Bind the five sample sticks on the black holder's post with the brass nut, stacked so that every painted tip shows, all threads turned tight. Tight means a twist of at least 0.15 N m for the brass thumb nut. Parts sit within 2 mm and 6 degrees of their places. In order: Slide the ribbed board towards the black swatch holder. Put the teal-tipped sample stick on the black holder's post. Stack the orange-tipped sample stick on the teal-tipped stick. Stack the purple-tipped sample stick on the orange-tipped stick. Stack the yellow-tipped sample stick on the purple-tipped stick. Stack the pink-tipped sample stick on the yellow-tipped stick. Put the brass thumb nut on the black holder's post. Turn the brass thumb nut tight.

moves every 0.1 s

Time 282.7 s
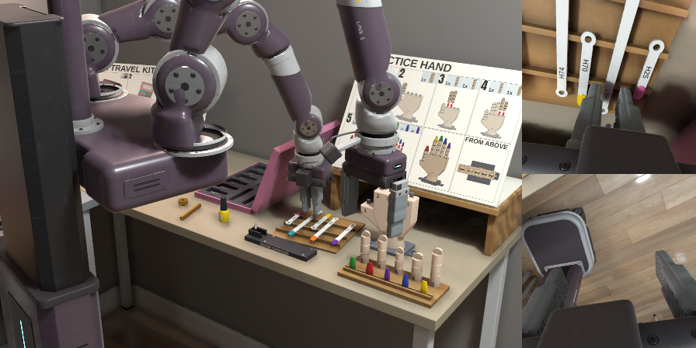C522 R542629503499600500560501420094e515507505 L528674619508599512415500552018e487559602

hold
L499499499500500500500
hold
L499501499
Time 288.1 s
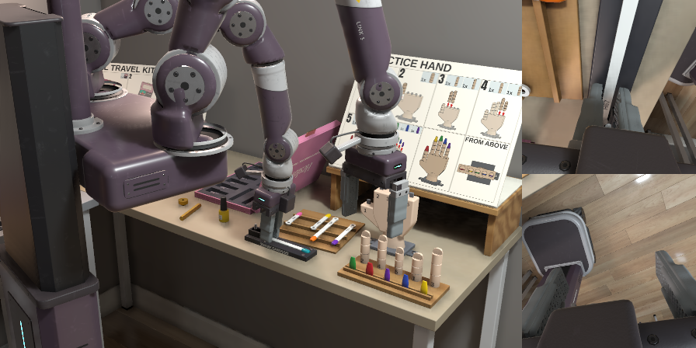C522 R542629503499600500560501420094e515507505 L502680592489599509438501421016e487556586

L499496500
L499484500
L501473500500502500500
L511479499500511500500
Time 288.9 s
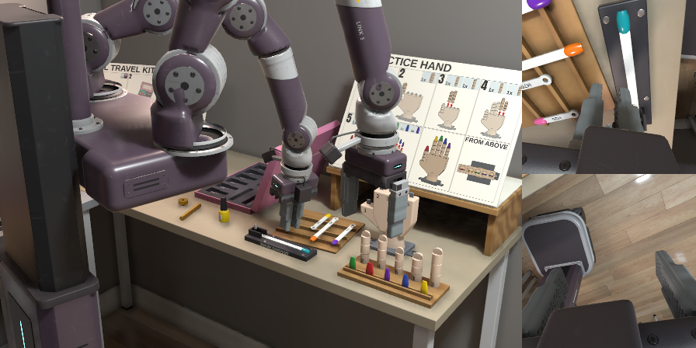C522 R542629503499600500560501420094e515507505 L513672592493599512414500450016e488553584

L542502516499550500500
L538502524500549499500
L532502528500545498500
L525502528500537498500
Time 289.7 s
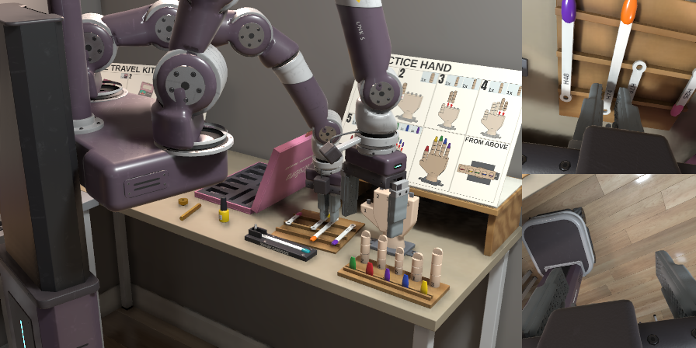C522 R542629503499600500560501420094e515507505 L537674607507599512414500552016e490563594

hold
L497504500
L497509500
L498509500
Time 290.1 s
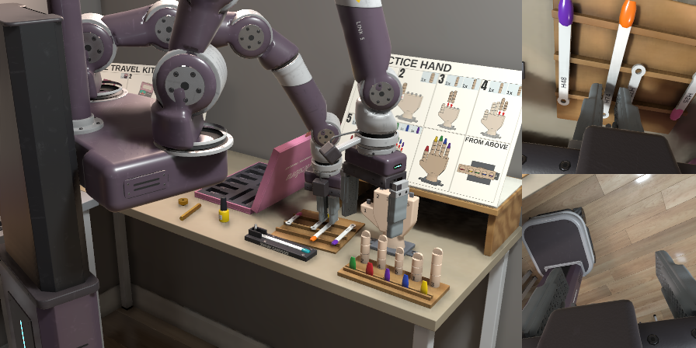C522 R542629503499600500560501420094e515507505 L537675607507599512414500551016e490565594

L499507500
L499505500
L499503501
hold
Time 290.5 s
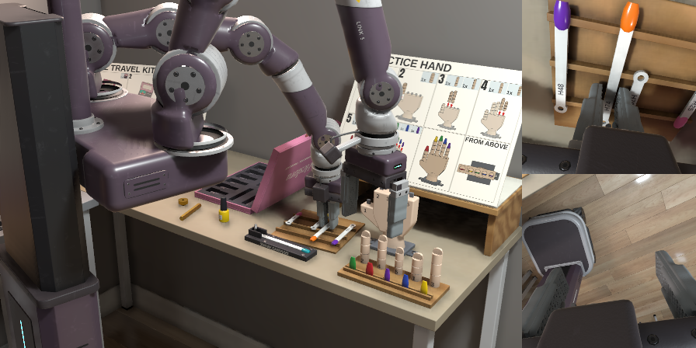C522 R542629503499600500560501420094e515507505 L537679607507599512414500551016e490567594

hold
hold
L499499500501500500484
hold
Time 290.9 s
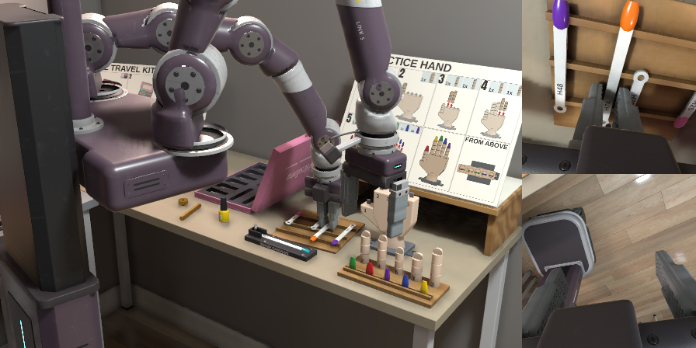C522 R542629503499600500560501420094e515507505 L537679607507599512414500551016e490567594

hold
hold
L498496500
L498491499
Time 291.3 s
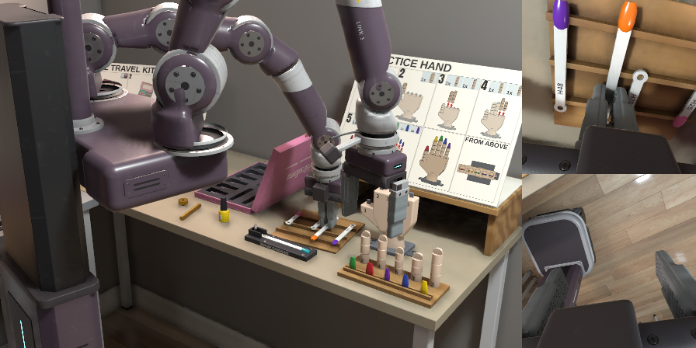C522 R542629503499600500560501420094e515507505 L537678607507599513414500551009e490567594

L494486494500495500500
L488484487500484500500
L481485480500472500500
L475489475500462500500
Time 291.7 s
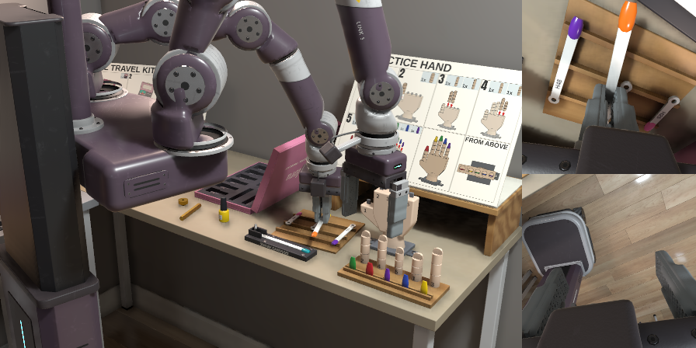C522 R542629503499600500560501420094e515507505 L532672601504599514403501524009e490559590

L469493476499455500500
L462496481499451500500
L458499489500450501500
L458500497500452501500
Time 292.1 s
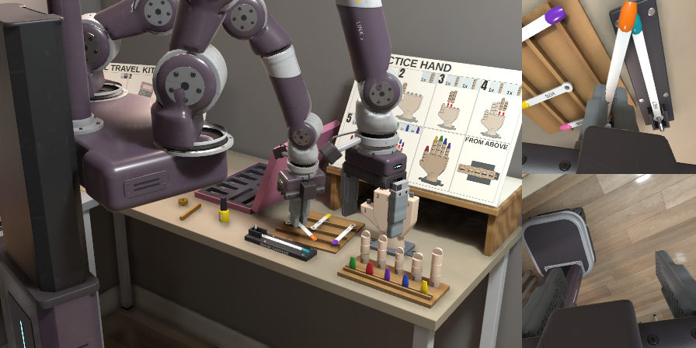C522 R542629503499600500560501420094e515507505 L516671594495599513411501455009e488553585

L461501503499457501500
L467502506499465501500
L477502505500477501500
L489501502500490500500
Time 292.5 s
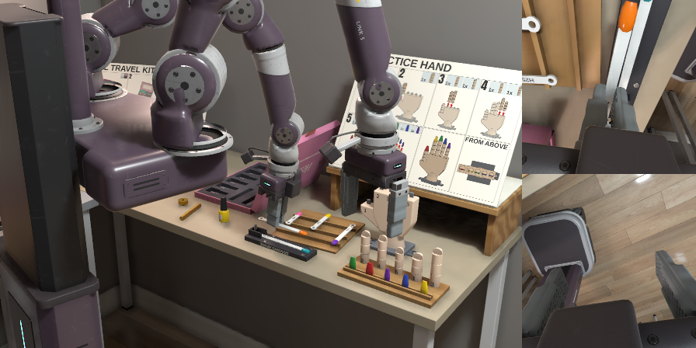C522 R542629503499600500560501420094e515507505 L504672595489599509438500421009e486550588

L496500500
L499499500
hold
L497500498
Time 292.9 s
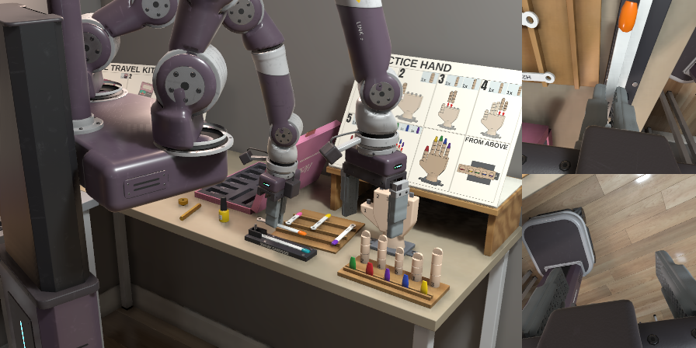C522 R542629503499600500560501420094e515507505 L504672595489599509439500421009e486550588

L493500492
L492500491
L494501494
L496502498
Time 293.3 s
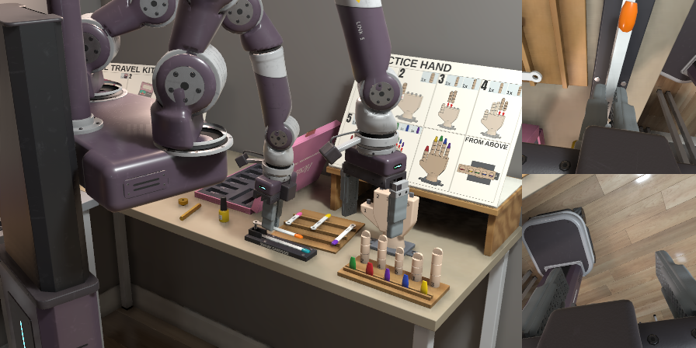C522 R542629503499600500560501420094e515507505 L502673592489599509439500421009e486550586

L498503500
L499505500
L499508500
L499509500
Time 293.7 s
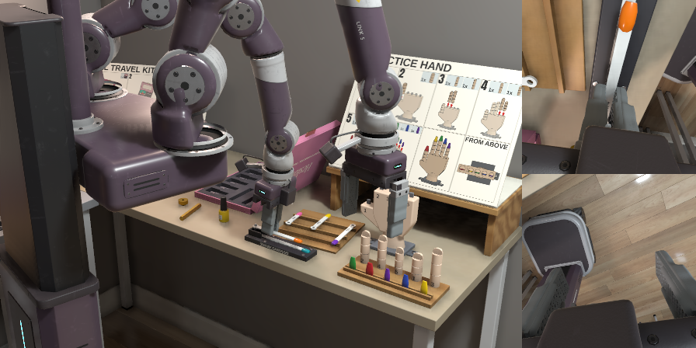C522 R542629503499600500560501420094e515507505 L502676592489599509439500421009e487553586

L499508500
L499506500
L499505500
hold
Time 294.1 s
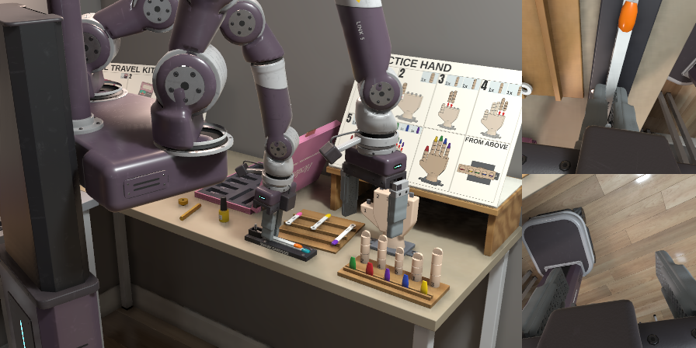C522 R542629503499600500560501420094e515507505 L502679592489599509439500421009e487556586

hold
hold
L499499500500500500510
L499500500500500500509
hold
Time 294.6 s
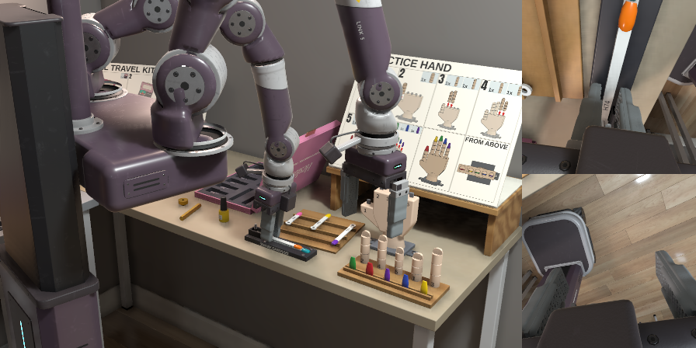C522 R542629503499600500560501420094e515507505 L502679592489599509439500421018e487556586

hold
L498492501
L498479501
L505477501501506501500
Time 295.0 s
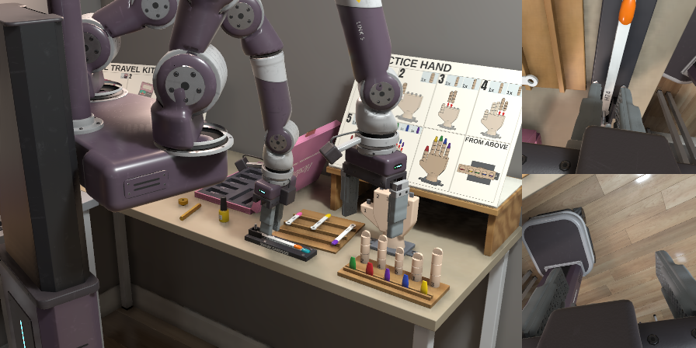C522 R543629503499600500560501420094e515507505 L502675592489599509439500421018e486552586

L515488502503516503500
L527498503505528504500
L537501504507539505500
L544502505508545504500
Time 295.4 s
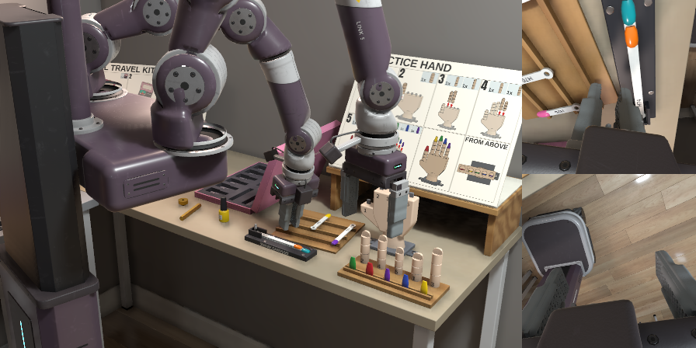C522 R543629503499600500560501420094e515507505 L515673594490597522409500458018e488554582

L549502506510549503500
L550502506511550500500
L550502505511549498500
L544502503509542497500
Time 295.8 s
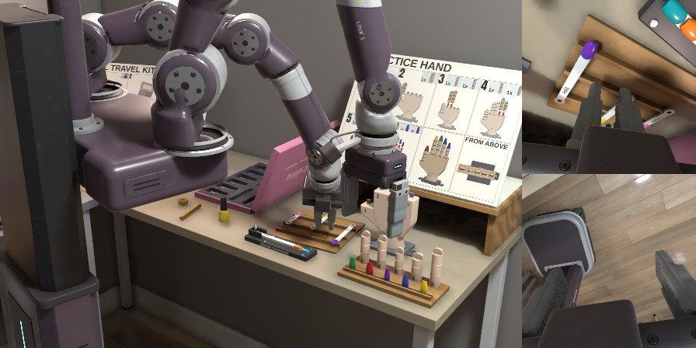C522 R542629503499600500560501420094e515507505 L536674596510592537404499527018e490564578

L536501501507534497500
L525500501505524497500
L512499500
L502500500500503498500
